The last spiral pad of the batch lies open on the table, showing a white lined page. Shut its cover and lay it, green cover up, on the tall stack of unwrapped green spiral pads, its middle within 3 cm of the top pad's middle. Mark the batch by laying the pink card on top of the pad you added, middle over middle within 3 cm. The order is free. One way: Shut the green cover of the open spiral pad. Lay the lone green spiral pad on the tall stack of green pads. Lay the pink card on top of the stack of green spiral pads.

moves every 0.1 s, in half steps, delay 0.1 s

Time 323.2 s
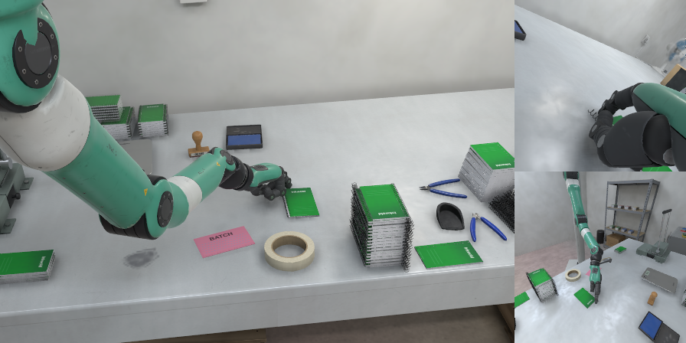C531 R503717567519597517574475562000t545596617i540636649m508550580

R475498450
R474500442
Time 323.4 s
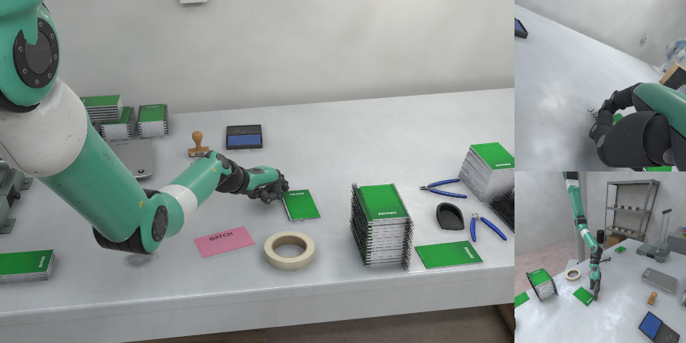C531 R501717562519597517574475562000t545596617i540636649m508550580

R476500445
R482502460
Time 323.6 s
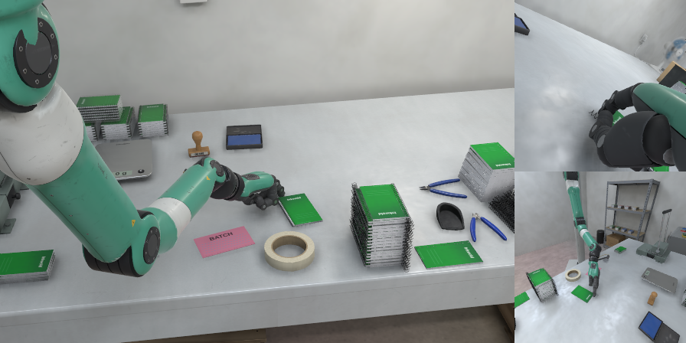C531 R498717556519597517574474562000t545596617i540636649m508550580

R490500478
R498486495
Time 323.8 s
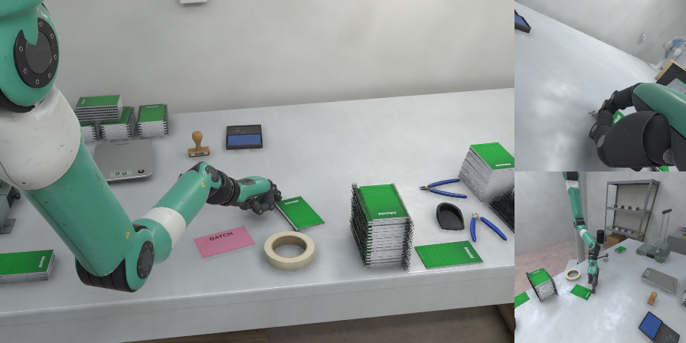C531 R496717552519597517574474562000t545596617i540636649m508550580

R501472502
R506462508495508504500
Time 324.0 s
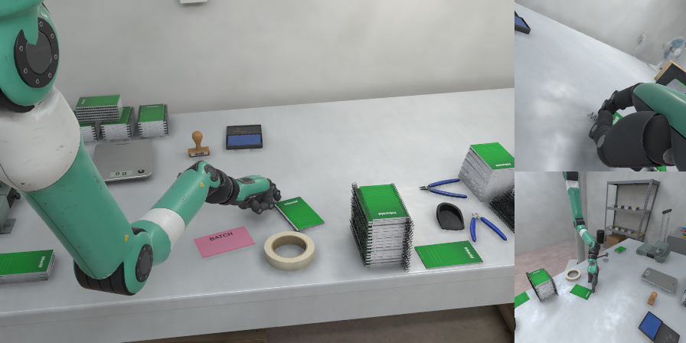C531 R496715552519597517574474562000t545596617i540636649m508550580

R511458515493516510500
R517466528493522514500
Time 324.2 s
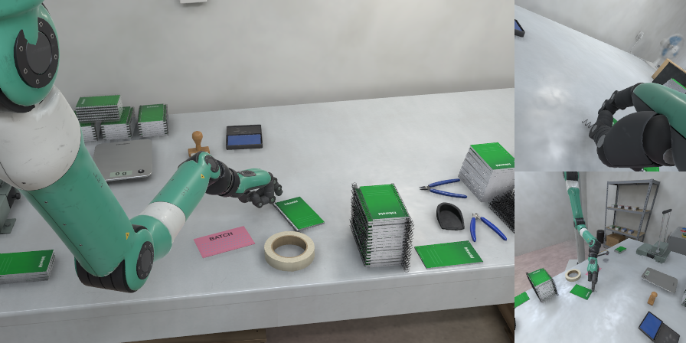C531 R497711553518597514577477559000t545596617i540636649m508550580

R523478538491524515500
R526488543489524516500
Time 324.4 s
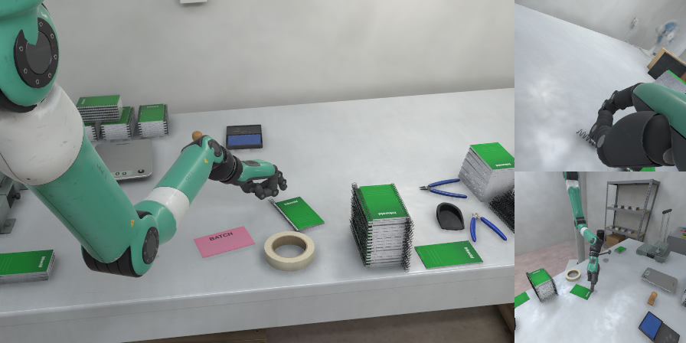C531 R499708556513599511583483553000t545596617i540636649m508550580

R528490542489522514500
R525492537491518510500
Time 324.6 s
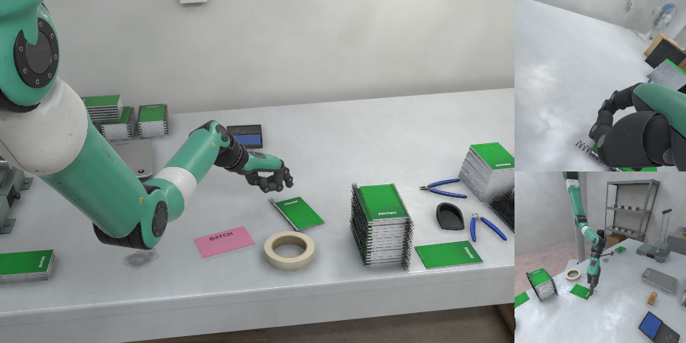C531 R501707561508600505588490546000t545596617i540636649m508550580

R521494532495514509500
R511498519498508505500
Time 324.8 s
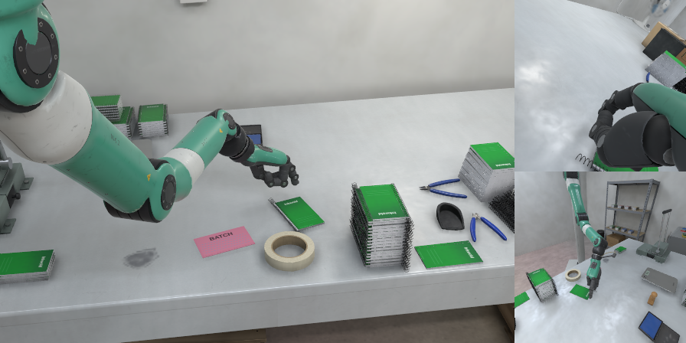C531 R504706564504600502592495540000t545596617i540636649m508550580

R502498505
hold
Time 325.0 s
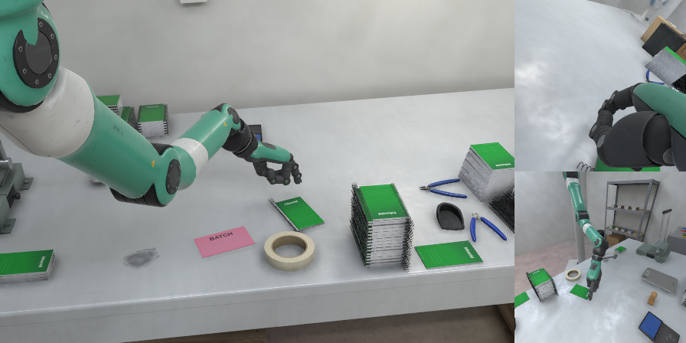C531 R505706566503600501593497538000t545596617i540636649m508550580

hold
hold
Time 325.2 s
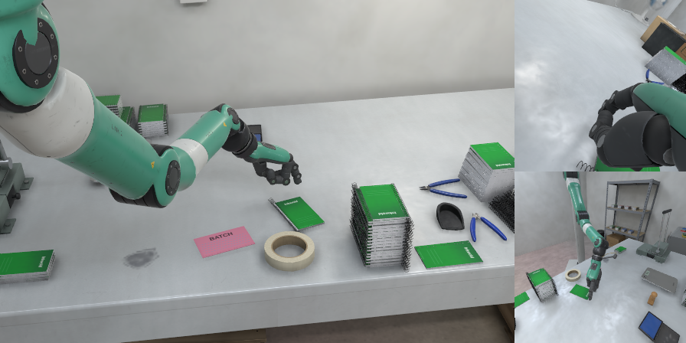C531 R505706566503600502592497538000t545596617i540636649m508550580

Rt499492509i497500501m500500501
Rt496469526i491498502m500501504
Rt489426537i488495503m501501506
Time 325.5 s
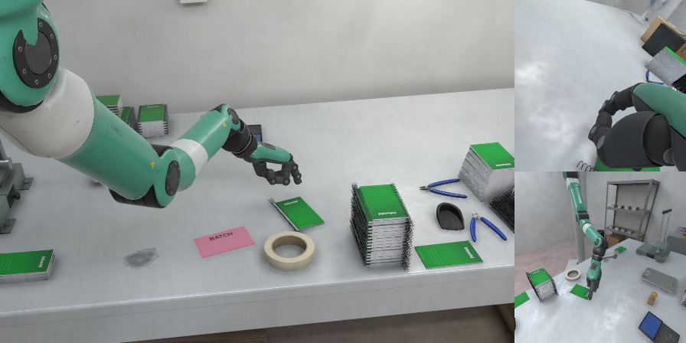C531 R505706566503600502592497538000t544591623i538636650m508550581

Rt483415526i487494502m501503510
Rt484430508m501503508
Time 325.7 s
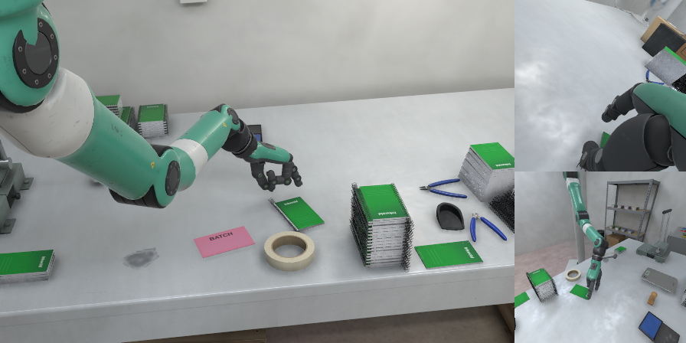C531 R505706566503600502592497538010t541563646i531634651m508550584

Rt487457496i495498501m500503505
Rm500502502
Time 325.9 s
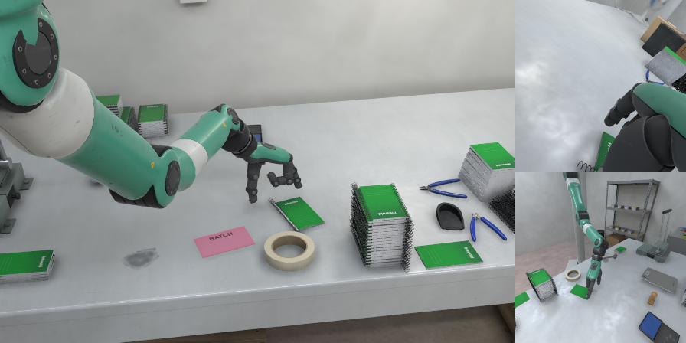C531 R505706566503600502592497538071t527500655i523630652m509553591

hold
Rt499504500i499497501
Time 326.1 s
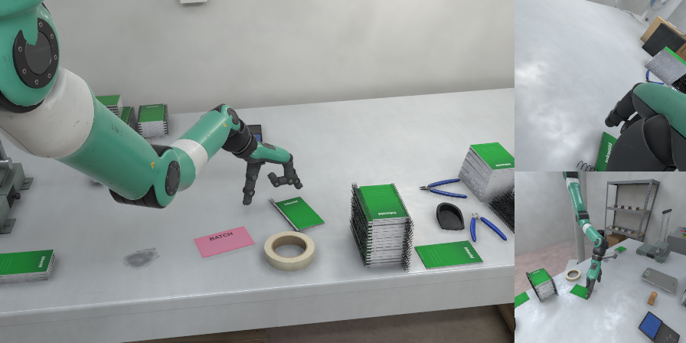C531 R505706566503600502592497538084t522488652i522629653m509554592

Rt499512501i499493501
R500502500t500514501i500488502
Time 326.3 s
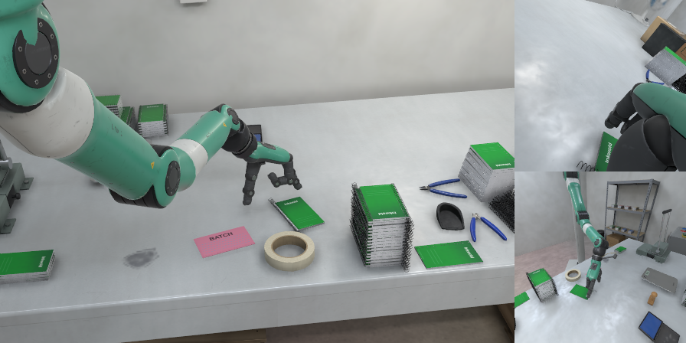C531 R505706566503600502592497538080t522491653i522627654m509554593

R500504500t500512500i500488501
R502504499500502500500t500511500i500488500
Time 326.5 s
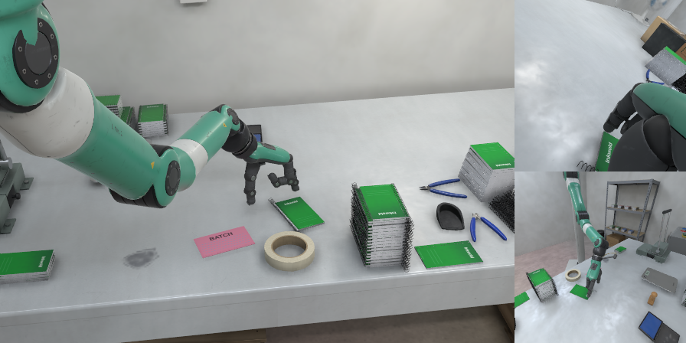C531 R505706566503600502592497538068t521499653i521620655m509554593

R502506499t500510499i500490500
R500506500t501511492i500490497
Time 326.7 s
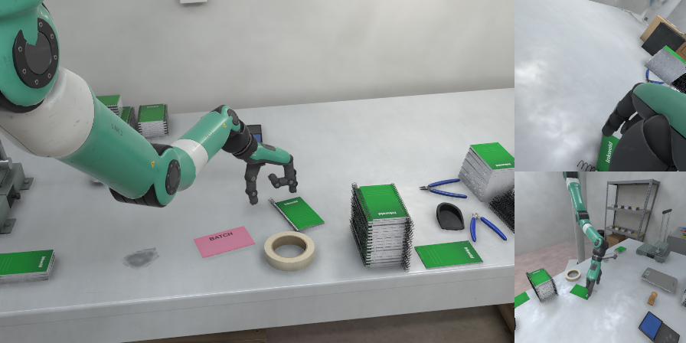C531 R505707566503600502593497537055t521507653i521610655m509554593

R500508500t502512485i501490490
R500508500t502509484i502489483
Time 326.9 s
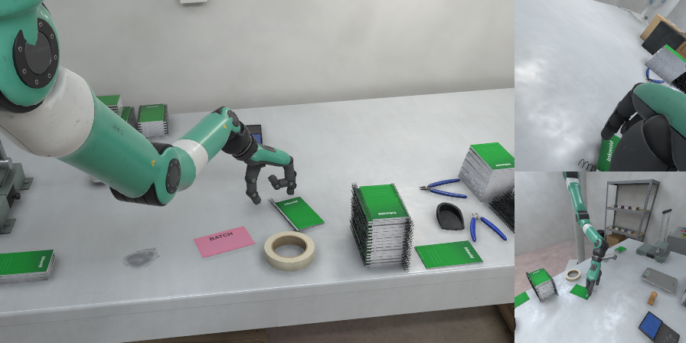C531 R505707565503600501593497537046t522513651i522605654m509554593

R500510500t501506488i503489484
R500512500499502498500t500509494i502490491
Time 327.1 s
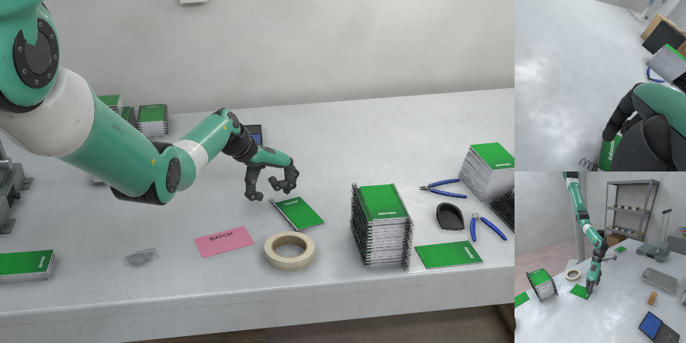C531 R505709565503600502593497537032t524522637i523595641m509554593

R500514500t500513497i502490497
R500516500t500510499i501490500
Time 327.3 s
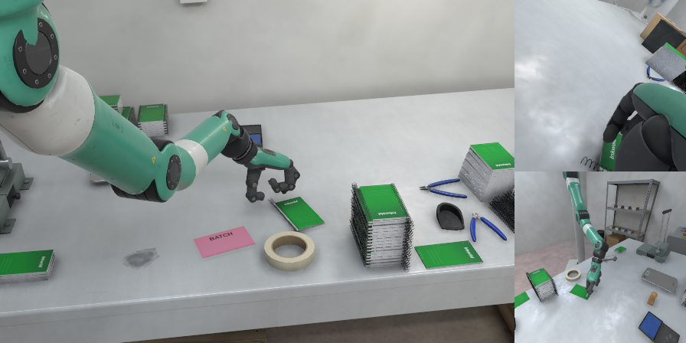C531 R505710566504600501593496536024t524527634i525588635m509554593

R500518500t501505500i501495500
R500516500t500502500i500496500
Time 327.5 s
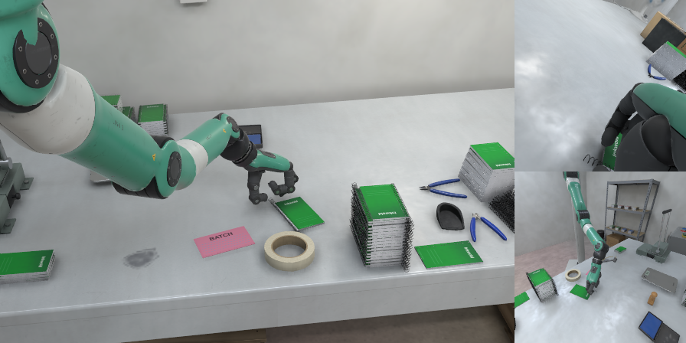C531 R505712566504600501593496536014t524534633i526582635m509554593

R500514500t500495499i500498499
R500512500t500501498i501493498m500500498
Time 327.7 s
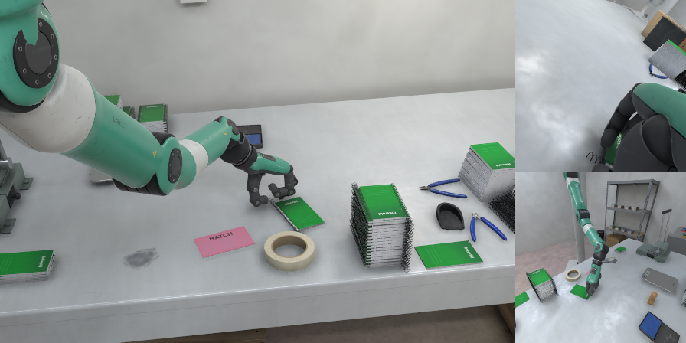C531 R505714565504600501593496536012t524535634i526580635m509554593

R500510500t500502500i500499500m500500501
R500508500m500500501
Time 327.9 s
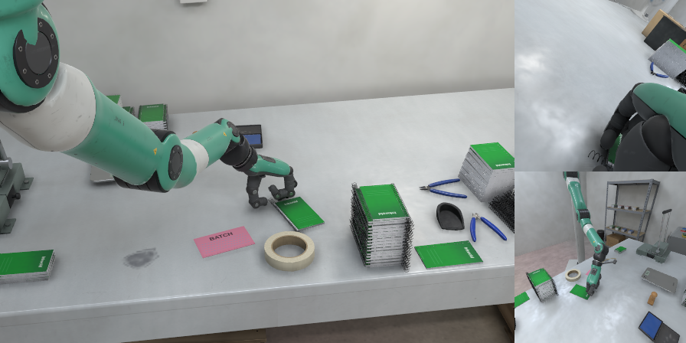C531 R505715565504600501593496536011t524534632i526577634m509554592

R500504500t500499501i500501501
Rt501504498i501495498m500500498
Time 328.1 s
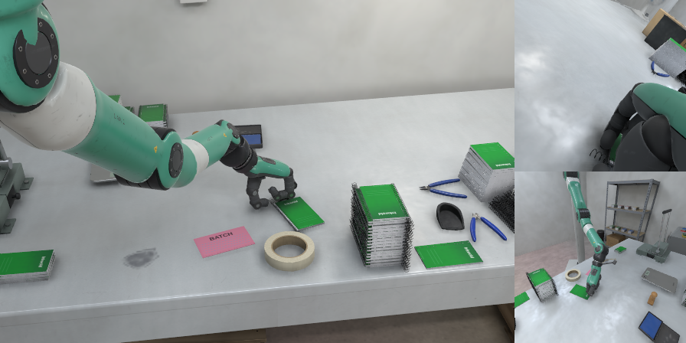C531 R505716566504600501593496536010t524536633i526578635m509554593

Rm500499496
hold
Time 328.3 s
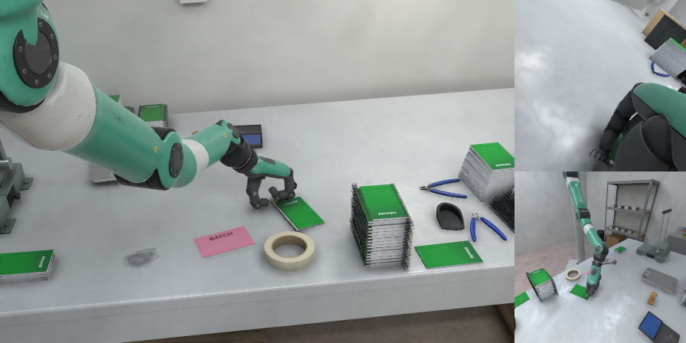C531 R505716565504600501593496536007t524537632i527575634m509554592

Rt500500502i500500502m500500502
Rt499502502i500498502
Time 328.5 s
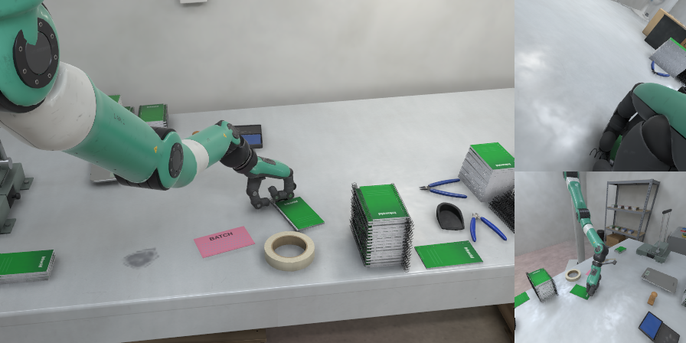C531 R505716565504600501593496536004t525539631i527573633m509554589

Rt499503502i500497502
Rt499505501i500496501
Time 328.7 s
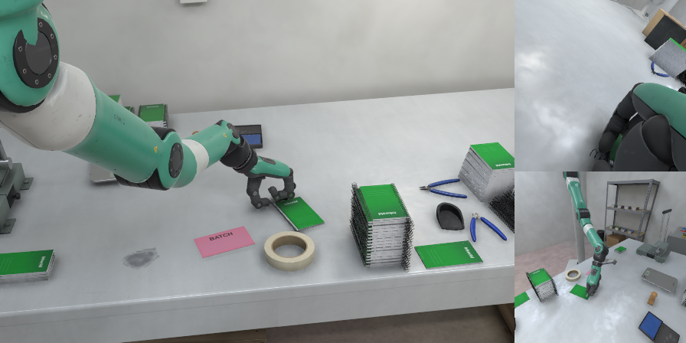C531 R505716566504600501593496536004t525539633i527573635m509554592

R500502500t500505500i500495500
R500504500t500505500i500495500
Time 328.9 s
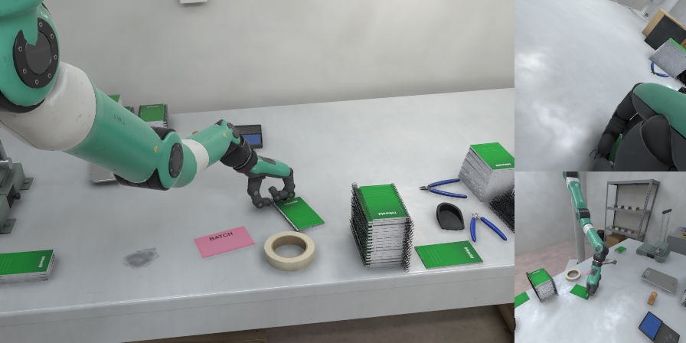C531 R505716566504600501593496536000t524542633i527571635m509554593

Rt500501499i500498499
R499504498t501505497i501496497m500500497
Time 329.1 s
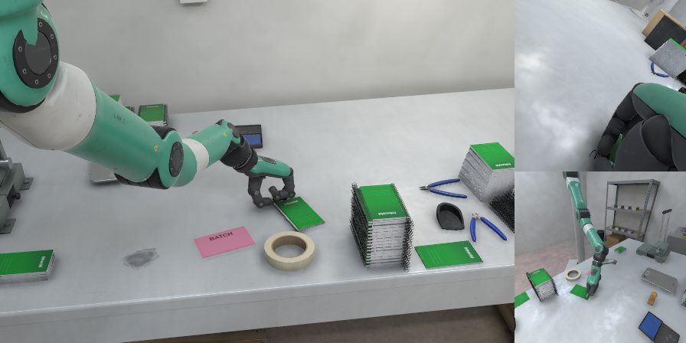C531 R505716566504600501593496536000t524544634i527569636m509554593

Rt502508495i502493495m500499496
R499502498t502509496i502492496m500500496
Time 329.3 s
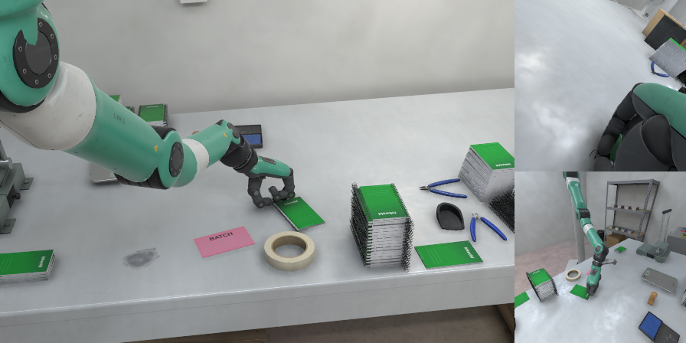C531 R505716566504600501593496536000t524544633i527568635m509554591

Rt501509496i501491496m500500496
Rm500500496
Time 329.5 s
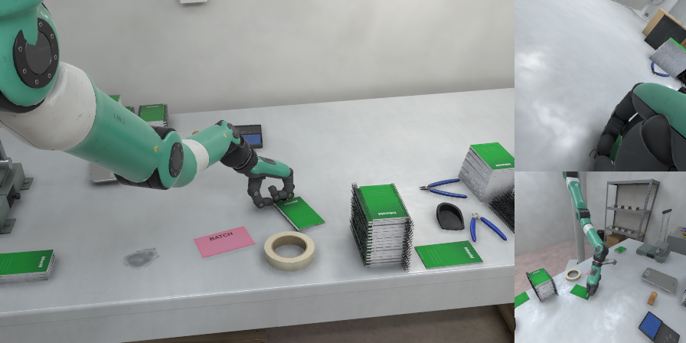C531 R505716566504600501593496536000t524545632i528568635m509554588

R500502500m500500496
Rm500500496
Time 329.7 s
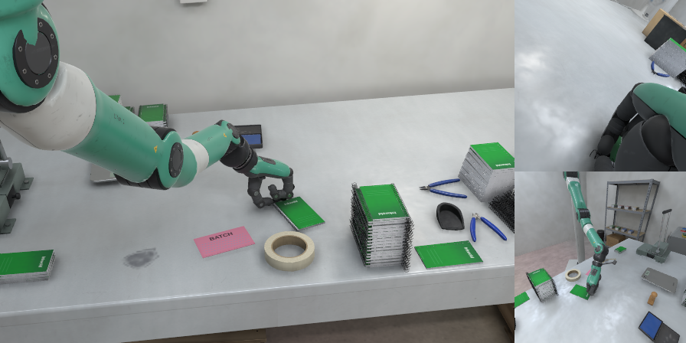C531 R505716566504600501593496536000t524545632i527568635m509554585

hold
Rm500500496
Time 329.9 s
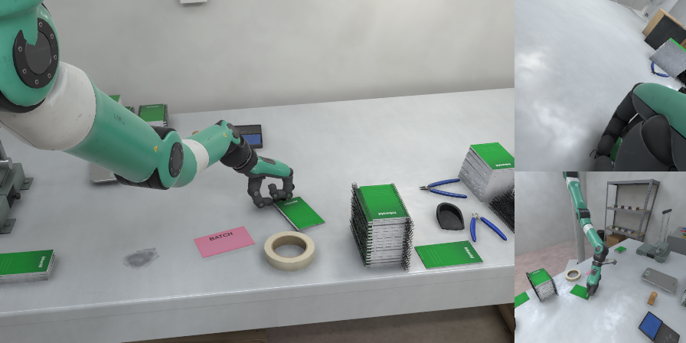C531 R505716566504600501593496536000t524545632i527568635m509554583

hold
hold
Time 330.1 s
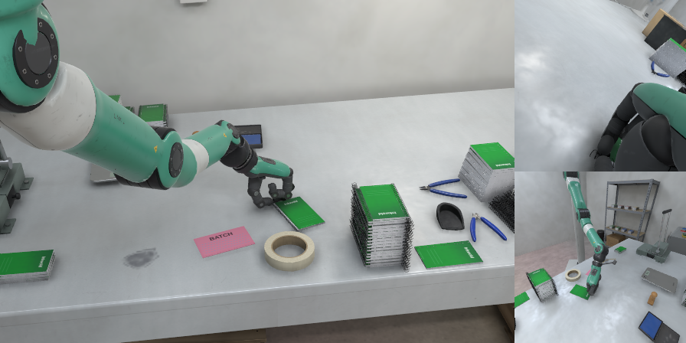C531 R505716566504600501593496536000t524545632i527568635m509554581

R500492500m500502499
R502480499
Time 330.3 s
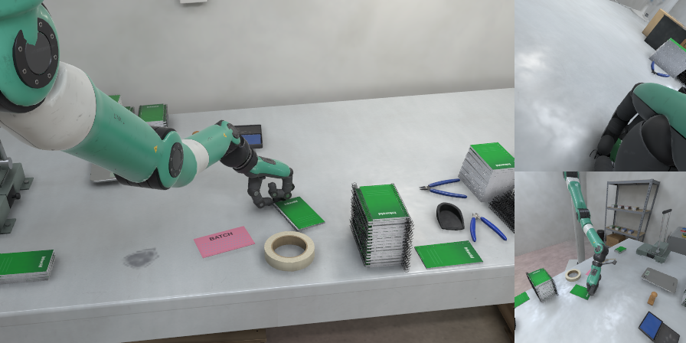C531 R505716566504600501593496536000t524545632i527568635m509554580

R502464499
R503452497
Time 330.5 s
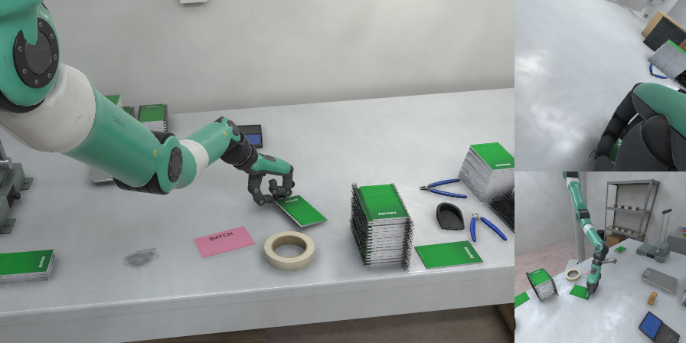C531 R505713565504600501593496536000t523545632i527568635m509556579

R506440493
R509436490
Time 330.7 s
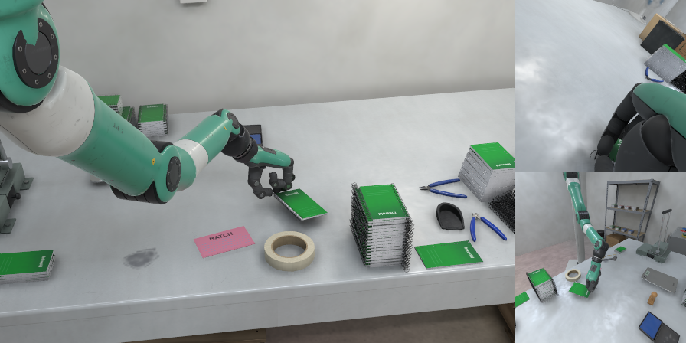C531 R506707565504600501593496536000t523545632i527568635m509556579

R509444491
R509458491
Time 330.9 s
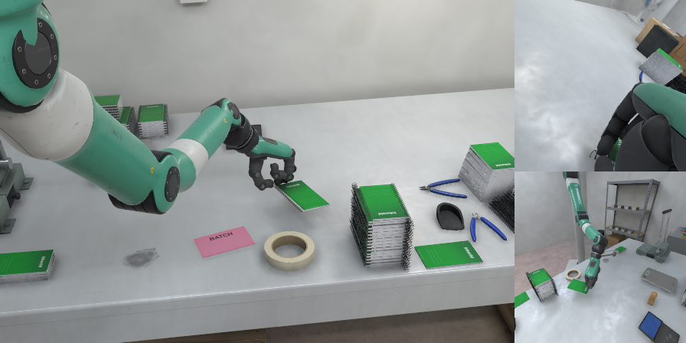C531 R507700564504600502593496536000t523545632i527568635m509556579

R506478493
R502492499
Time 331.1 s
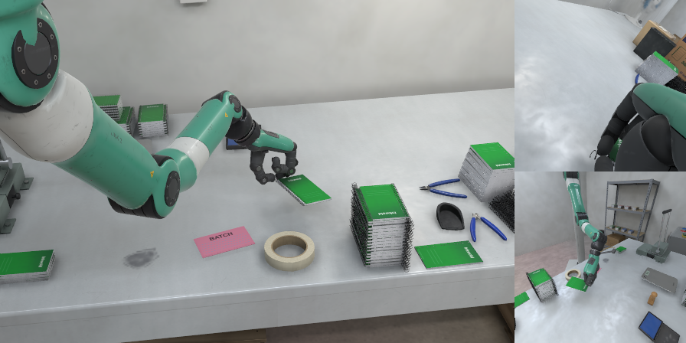C531 R507696563504600502593496536000t523545632i527568635m509556579

hold
hold
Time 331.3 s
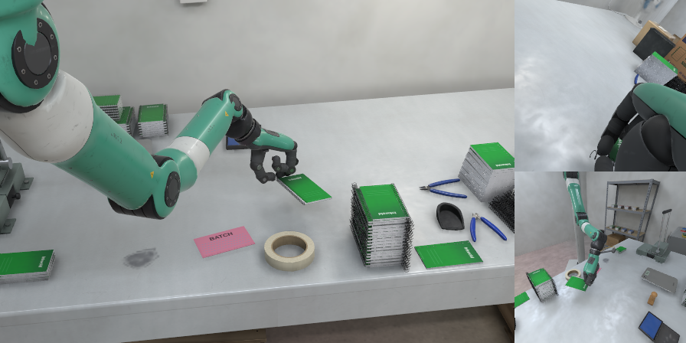C531 R507696563504600501593496536000t523545632i527568635m509556579

R505472496500502500500
R512440492500504500500
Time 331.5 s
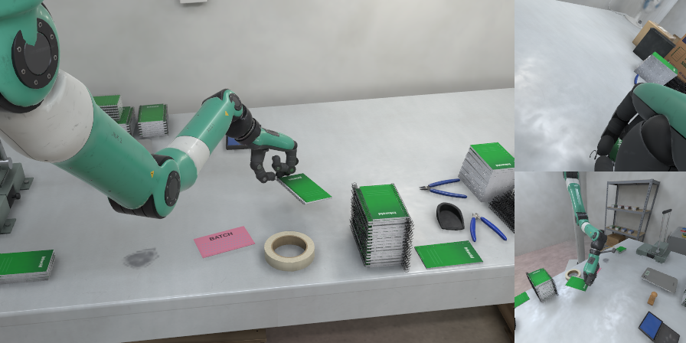C531 R508695563504600501593496536000t523545632i527568635m509556579

R517420490499508498500
R520414487500512496500
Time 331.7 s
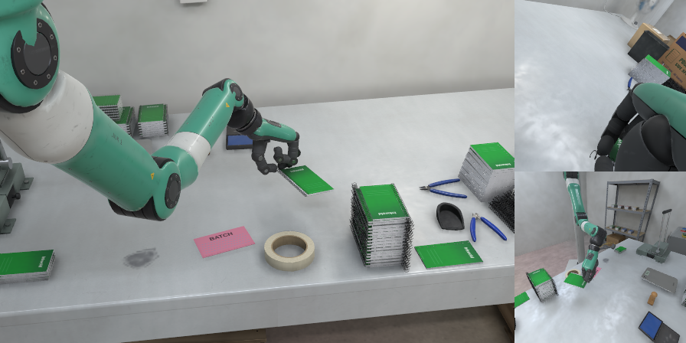C531 R509687562504600501594496534000t523545632i527568635m509556579

R529412481500516496500
R542420472500518496500
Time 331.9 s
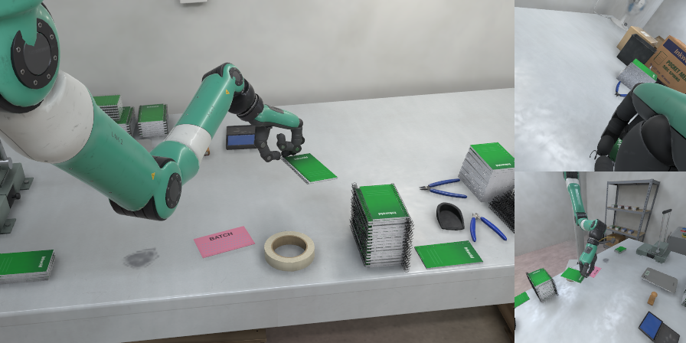C531 R511680561505600502595494531000t523545632i527568635m509556579

R557440461500518496500
R568460452499518494500t502508497i502491494m500500499
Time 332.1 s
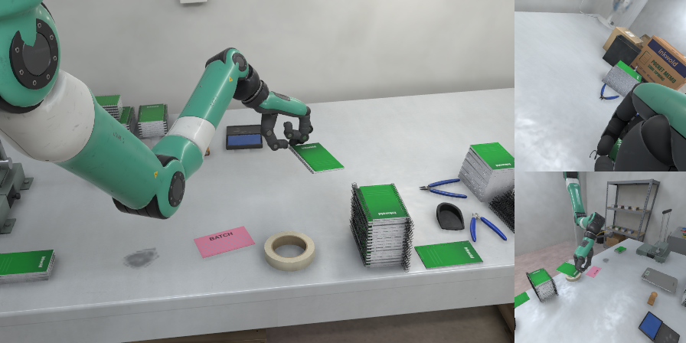C531 R517669557508600502597492523000t523545632i527568635m509556579

R576480449499520494500
R579492447499520494500
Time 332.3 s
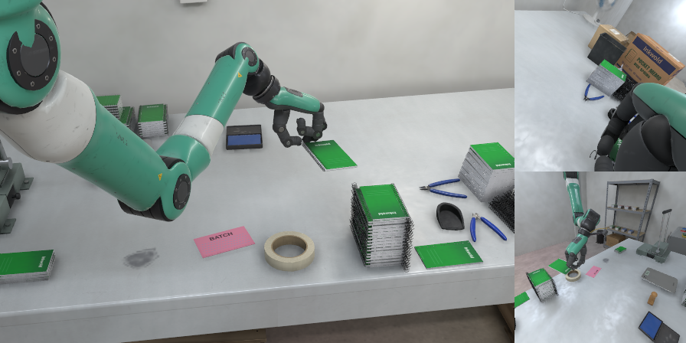C531 R525666551510600502598490516000t523545632i527568635m509556579

R579498447501520493500
R579500447501518493500
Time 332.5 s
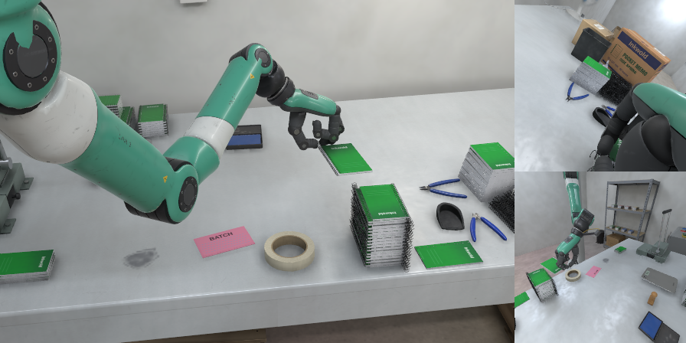C531 R534665545512599501599488508000t524545632i527568635m509556578

R579504447500516496500
R576514449500514496500
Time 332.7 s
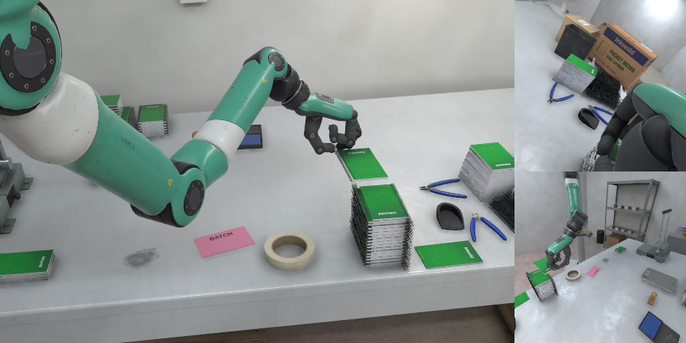C531 R543665539514599501599486501000t524545632i527568635m509556578

R563532459500510496500
R545550469501506497500
